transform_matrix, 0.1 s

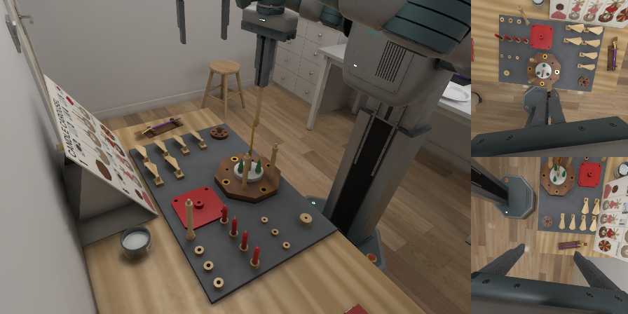R 525 -360 344, 0 0 -100, 100 -6 0, 128. L 504 -71 311, 0 0 -100, 27 -96 0, 6. Base. Camera 952 495 622, -44 -65 -62, -85 52 6
right matrix: 0.062 0.998 -0.003 0.525 0.998 -0.062 0.004 -0.360 0.004 -0.003 -1.000 0.344; gripper: 0.128
left matrix: 0.963 0.268 0.003 0.504 0.268 -0.963 0.004 -0.071 0.004 -0.003 -1.000 0.311; gripper: 0.006
base: 0.000 0.000 0.000

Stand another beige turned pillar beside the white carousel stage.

left matrix: 0.963 0.268 0.003 0.497 0.268 -0.963 -0.001 -0.076 0.002 0.002 -1.000 0.238; gripper: 0.000
